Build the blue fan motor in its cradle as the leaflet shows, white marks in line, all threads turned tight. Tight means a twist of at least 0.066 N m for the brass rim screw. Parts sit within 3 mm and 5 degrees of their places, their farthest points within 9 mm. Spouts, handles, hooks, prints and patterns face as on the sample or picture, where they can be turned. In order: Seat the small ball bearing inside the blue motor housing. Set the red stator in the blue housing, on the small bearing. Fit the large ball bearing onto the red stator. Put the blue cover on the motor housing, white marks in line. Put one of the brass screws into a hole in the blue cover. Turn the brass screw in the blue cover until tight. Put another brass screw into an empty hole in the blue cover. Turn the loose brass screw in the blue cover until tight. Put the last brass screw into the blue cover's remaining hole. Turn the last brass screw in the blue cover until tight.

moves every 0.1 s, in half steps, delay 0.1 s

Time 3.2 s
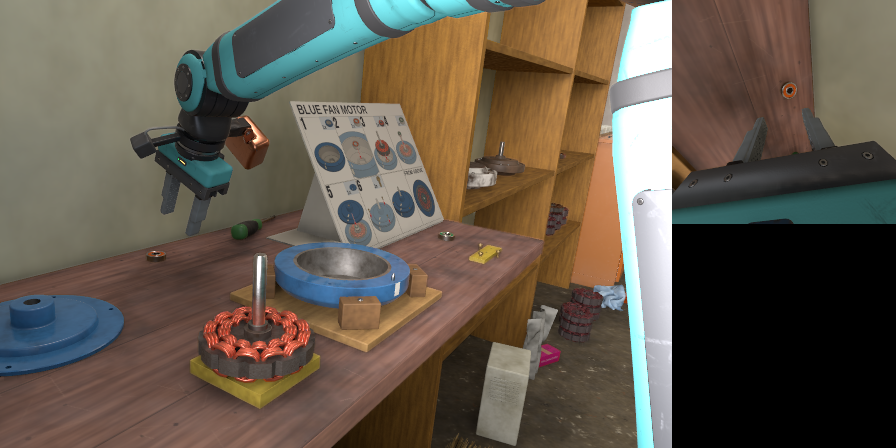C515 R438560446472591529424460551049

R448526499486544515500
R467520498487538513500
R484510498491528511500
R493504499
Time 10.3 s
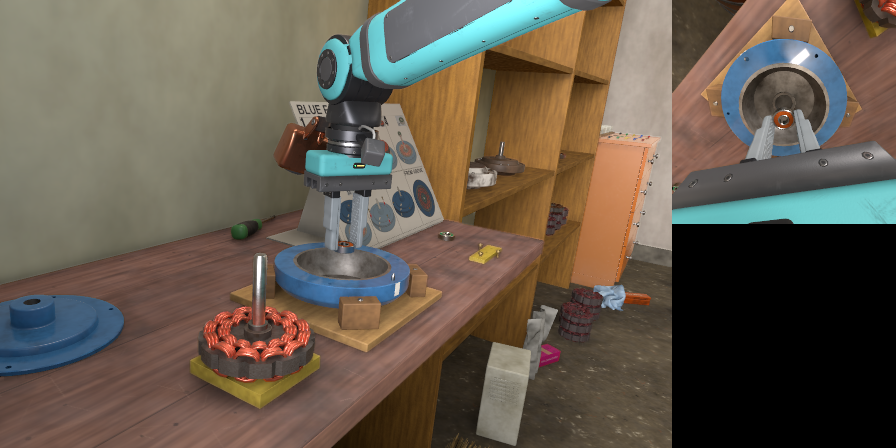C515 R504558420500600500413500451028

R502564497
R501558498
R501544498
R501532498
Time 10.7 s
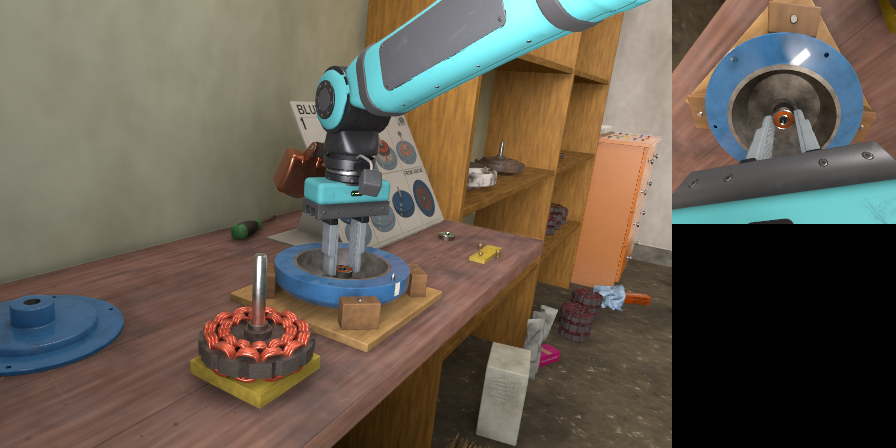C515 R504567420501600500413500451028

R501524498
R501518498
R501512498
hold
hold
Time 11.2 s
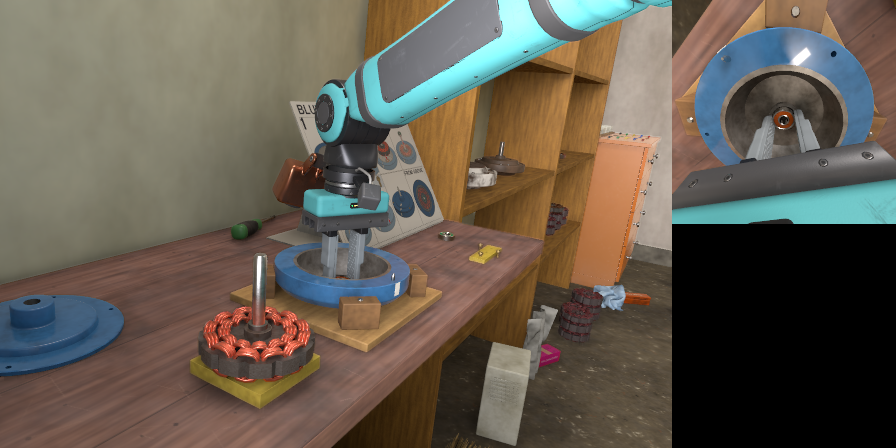C515 R504570420500600500413500451028

hold
R501508498
R502504497
R502500497
R502498497500500500510
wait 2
R501496498
hold
R501492498
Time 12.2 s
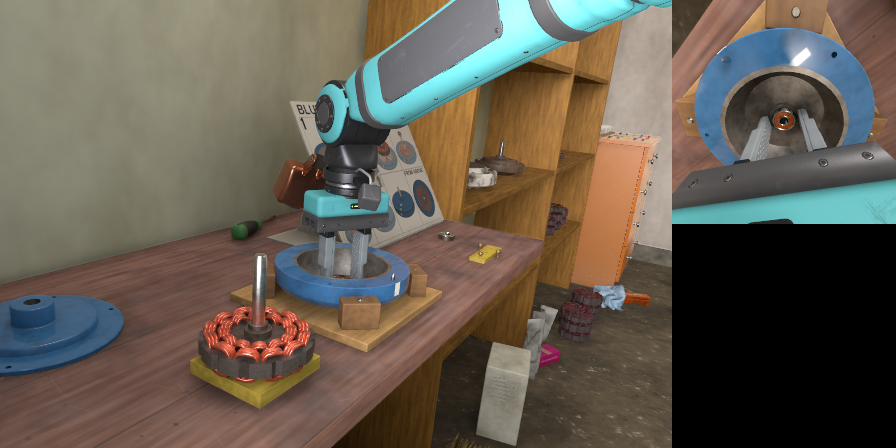C515 R504570420500600500413500451038

R501488498
R501484498
R501482498
R501486498
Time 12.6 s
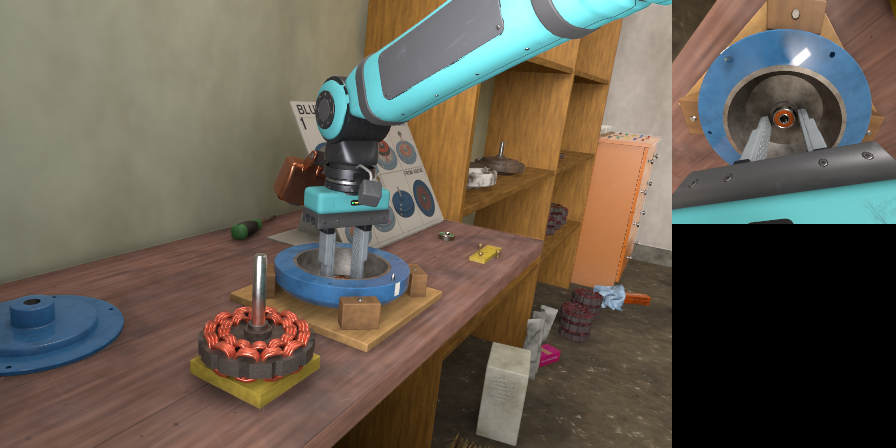C515 R505569420500600500413500451038

R501490498500500500479
hold
R501500498
R501506498
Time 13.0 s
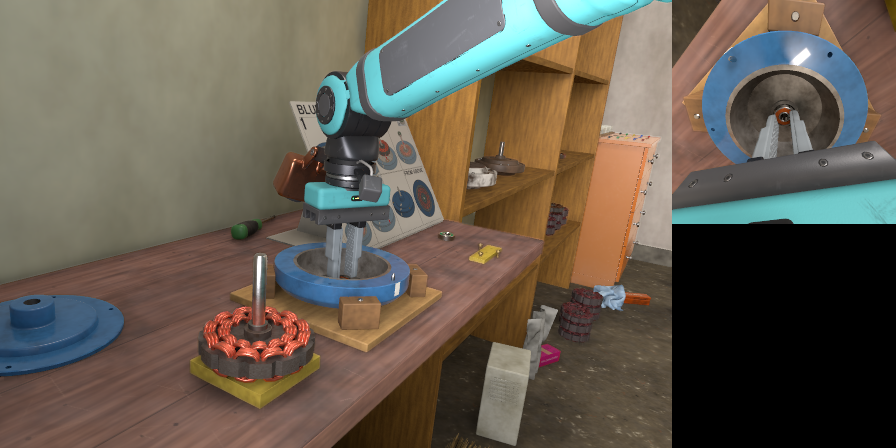C515 R505568420500600500413500451017

R501512498
R501516498
R501520498
R499528497
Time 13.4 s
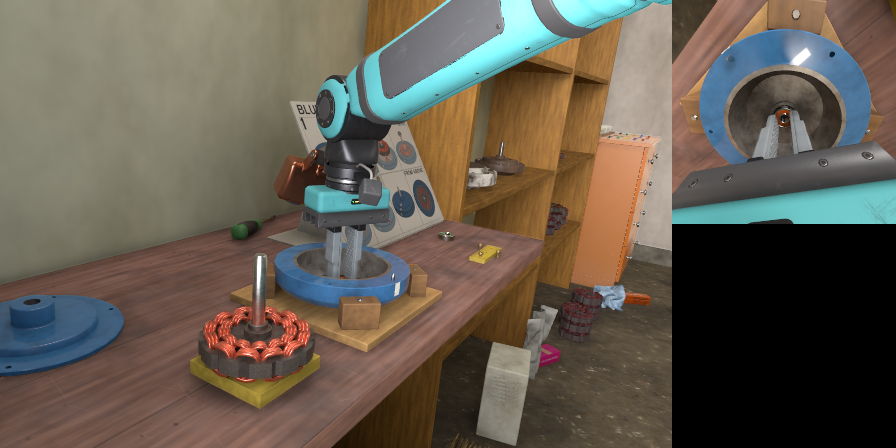C515 R505569420500600500413500451017

R499536497
R501542498
R501542498
R501544498
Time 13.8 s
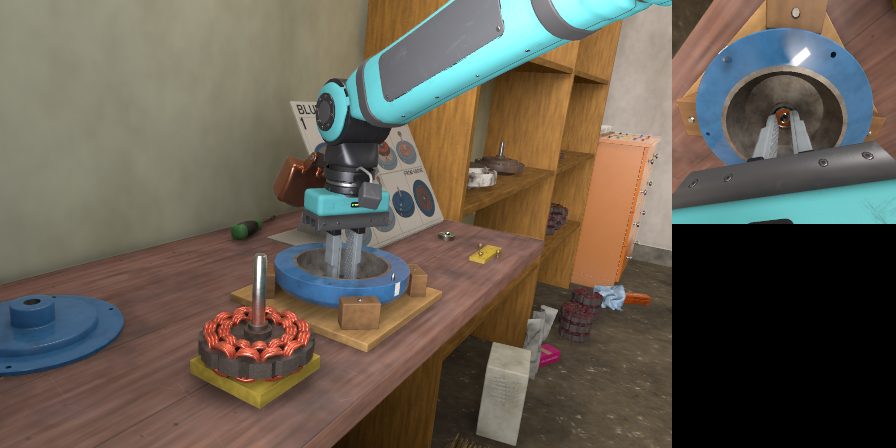C515 R504570420500600500413500451017

R501542498
R501530498
R501518498
R501508498
R501502498
R501500498
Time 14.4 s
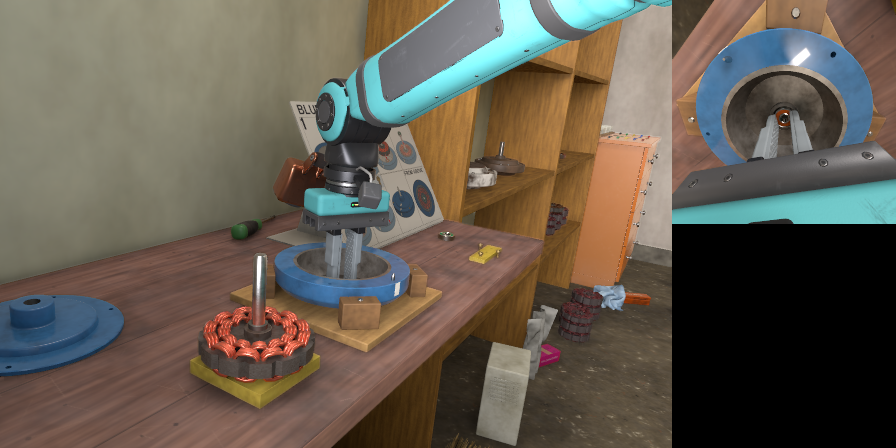C515 R504570420500600500413500451017

hold
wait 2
R501488498
R501474498502500501527
R501454498503498504500
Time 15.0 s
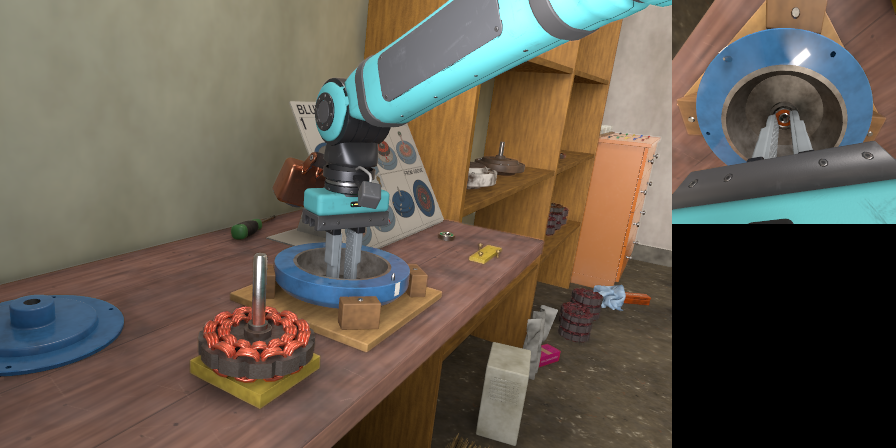C515 R504569420500600500413500451017

R498440495505494507500
R491434479513488514500
R482432459518482520500
R473432430523478523500
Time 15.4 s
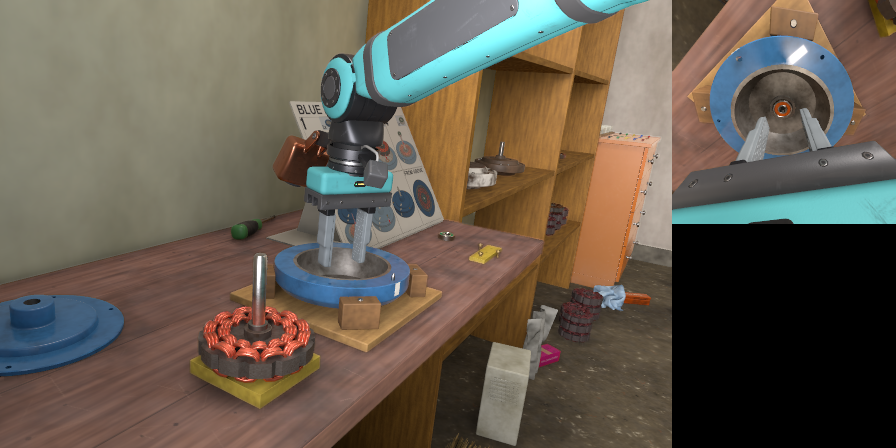C515 R504561419496600503415498448044

R463432406524476525500
R459434389522478524500
R456436378519480521500
R456438374515482516500
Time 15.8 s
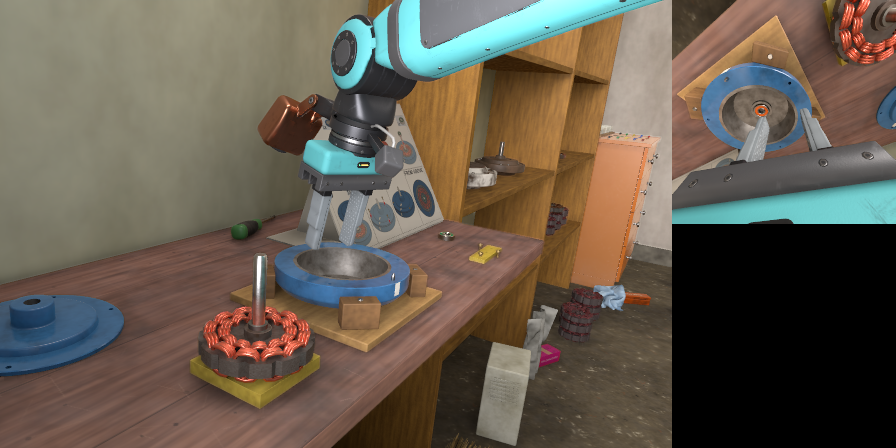C515 R498551406483597514422495438044

R457440371510484510500
R458444370507484504500
R460448370504482502500
R463454375504480499500
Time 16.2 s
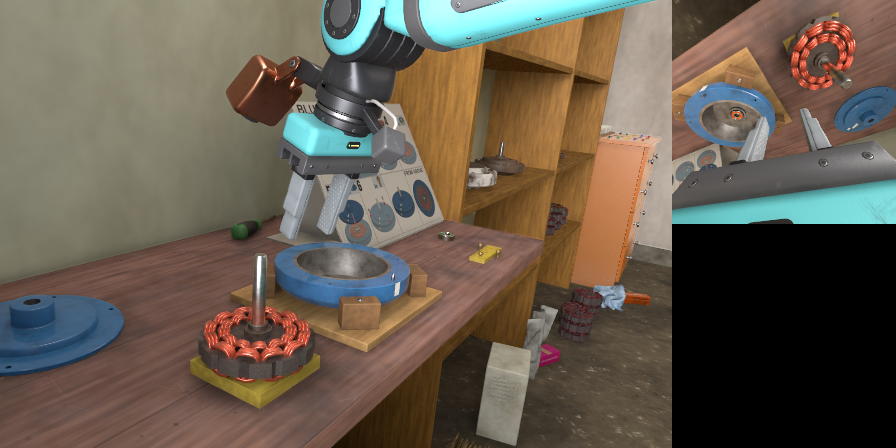C515 R491542386476595519428496431044

R468460385504480499500
R474476410505480496500
R483488438505480496500
R490498465
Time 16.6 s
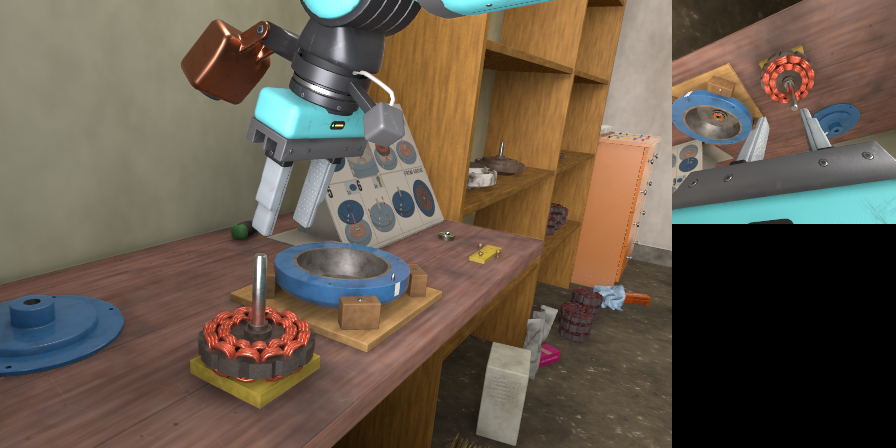C515 R486537370476595519436499423044

hold
hold
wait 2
R500506500
R497518502
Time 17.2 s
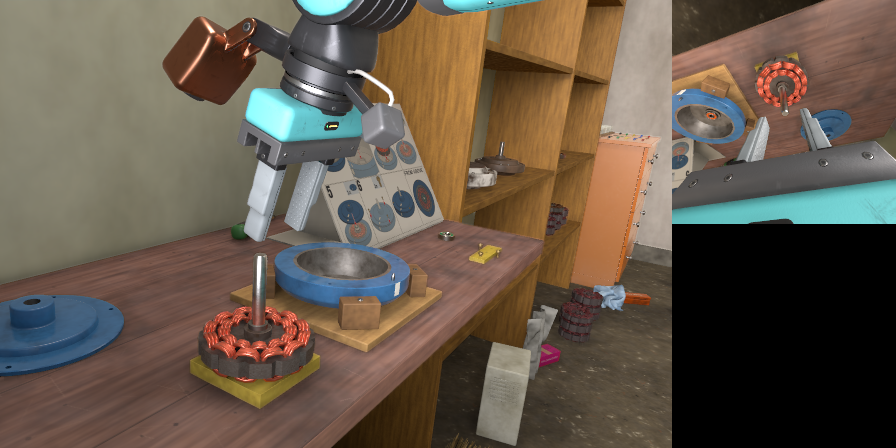C515 R485537367476595519440500420044

R492536505
R488552510
R486560511
R486560511
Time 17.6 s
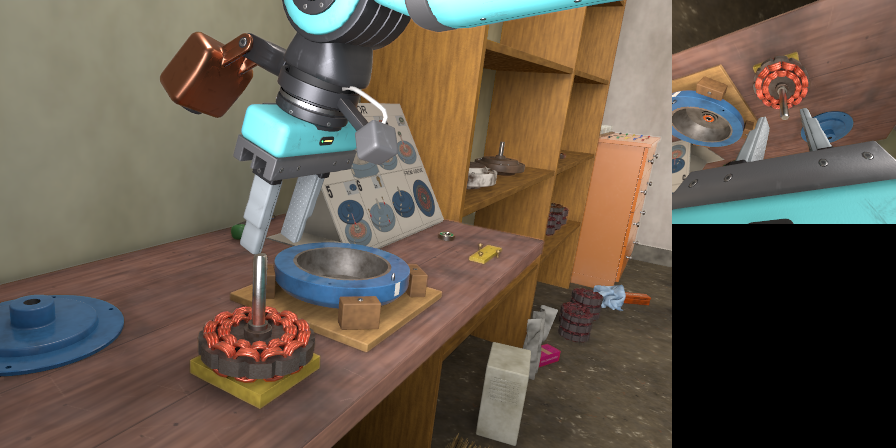C515 R484542367476595519440500420044

R486558511
R488554510
R489546509
R493538507
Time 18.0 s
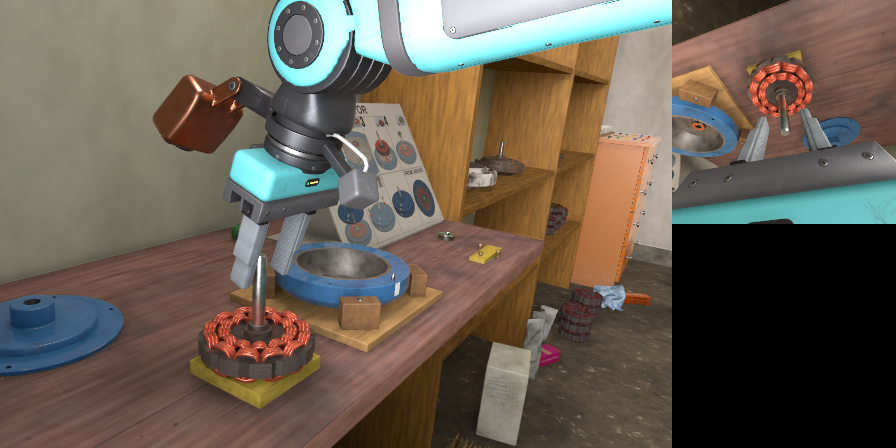C515 R482551369476595519440500420044

R495524503
hold
hold
hold
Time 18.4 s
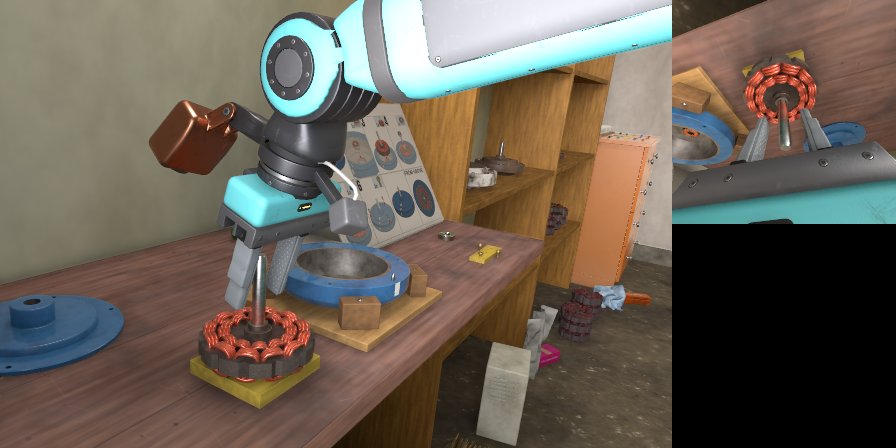C515 R481556370476595519440500420044

hold
R502498499500498500460
R502498499500498500460
R502498499500500500464
hold
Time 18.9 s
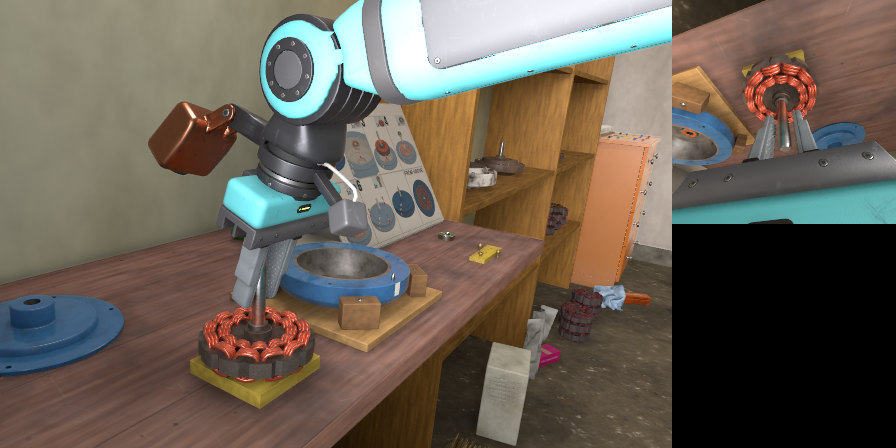C515 R480556370476595519440500420013

hold
R502498499500500500500
R502490499
R502480499
R504462502
R505440508500502500500
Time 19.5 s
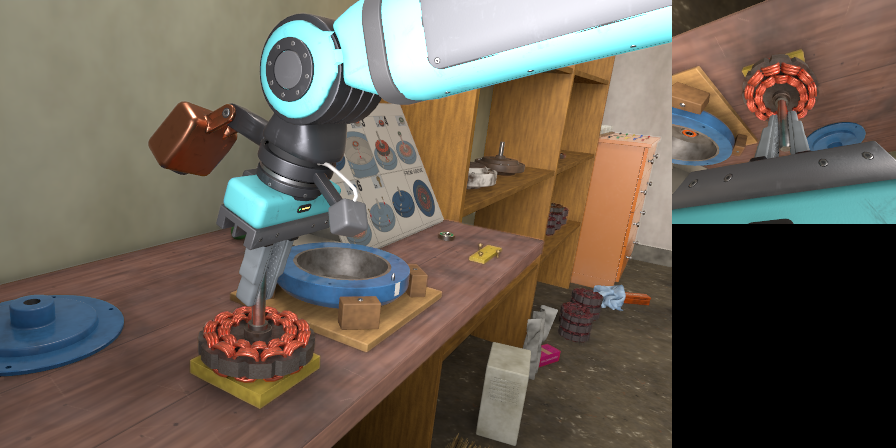C515 R480556370476595518440500420013

R516428530501504502500
R531420561501506502500
R544426591501508502500
R554436613
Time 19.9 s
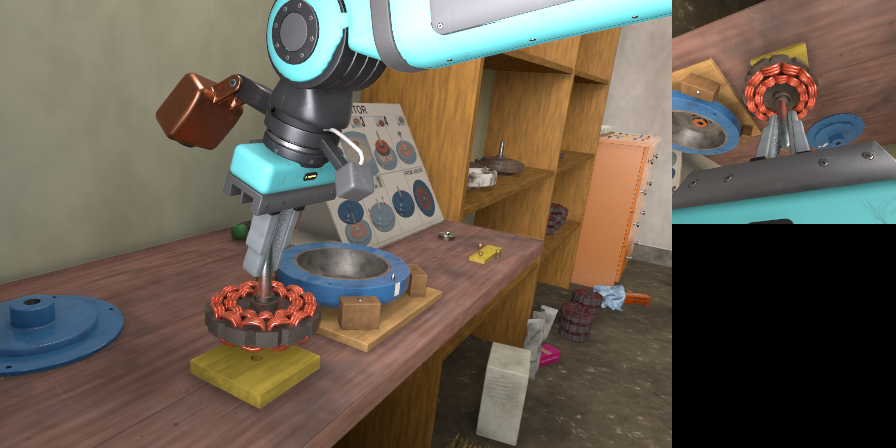C515 R482548374476595519439500421013

R558448624500506500500
R560456631500506500500
R563460634502506499500
R562464635503508501500
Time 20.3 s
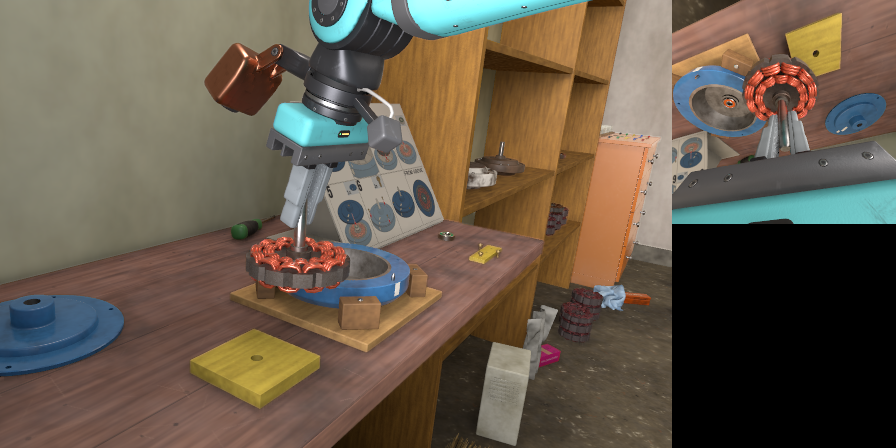C515 R489541389476595519436500423013

R561476631503508500500
R559490623501508502500
R548504599500508500500
R533514568500508500500
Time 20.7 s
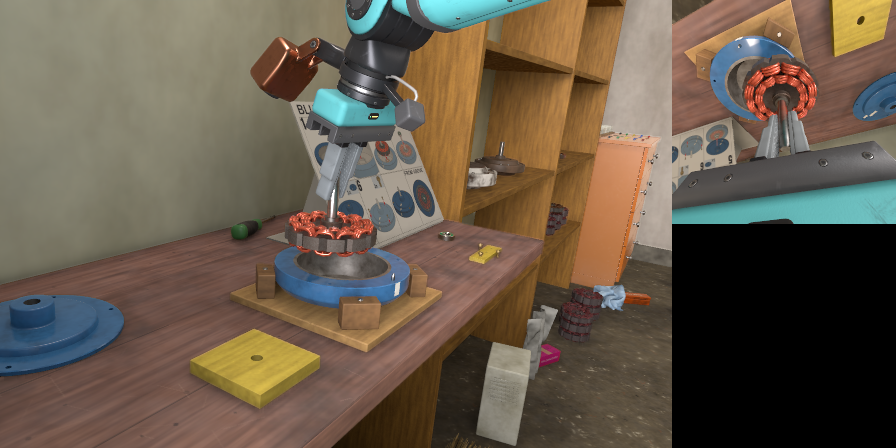C515 R498537410477595520434500425013

R520516535
hold
hold
hold
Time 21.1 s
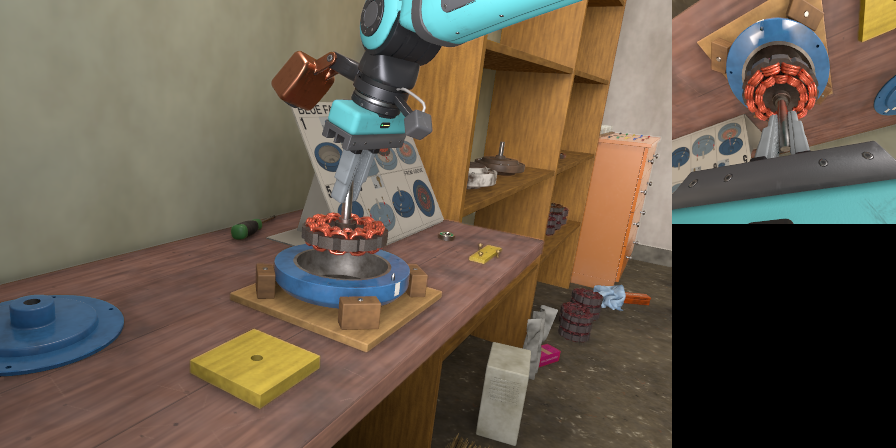C515 R503540421478595521431500428013

hold
R500502497
R500516497
R500534497
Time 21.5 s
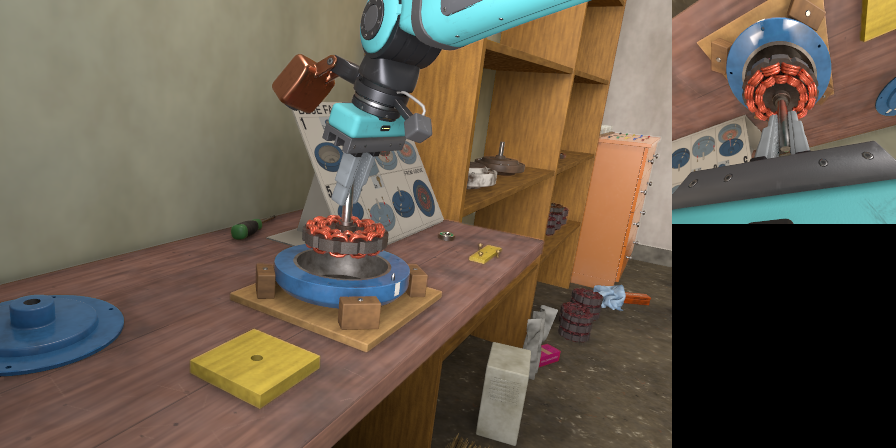C515 R503541421478595521431500428013

R500548497
R500546497
R500536497
R500522497
